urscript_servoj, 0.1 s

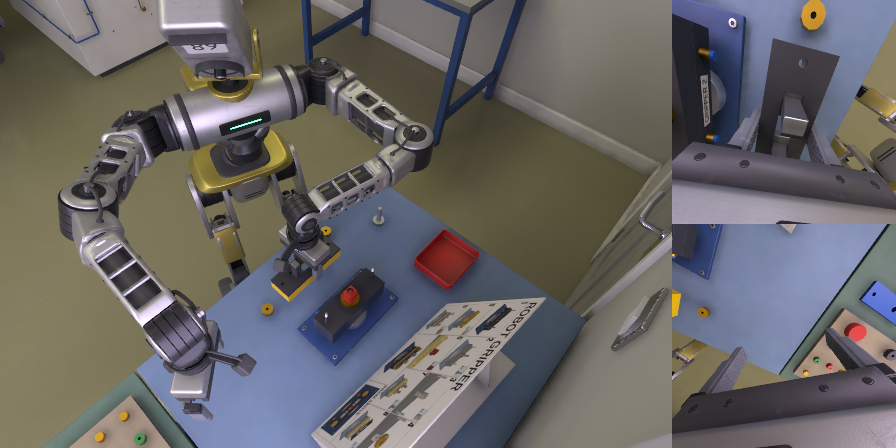R joints 112 23 -115 47 -64 92 -44, 591 -244 193, 0 0 -100, 90 -44 0, 110. L joints 90 19 -93 103 -91 88 15, 389 16 62, 0 0 -100, -94 -35 0, 58. Torso joints 371. Base. Camera 887 -154 965, -52 26 -81, 44 90 0
servoj([1.9534, 0.4093, -2.0146, 0.8196, -1.1221, 1.6089, -0.7700]) # right
rq_move(0) # right
servoj([1.5702, 0.3267, -1.6160, 1.7919, -1.5825, 1.5307, 0.2539]) # left
rq_move(121) # left
set_torso([0.371])
set_base([0.000, 0.000, 0.0000])

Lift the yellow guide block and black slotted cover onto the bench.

servoj([1.9548, 0.4126, -2.0148, 0.8266, -1.1225, 1.6071, -0.7669]) # right
servoj([1.5225, 0.3242, -1.6528, 1.7845, -1.6385, 1.4888, 0.2527]) # left
rq_move(150) # left
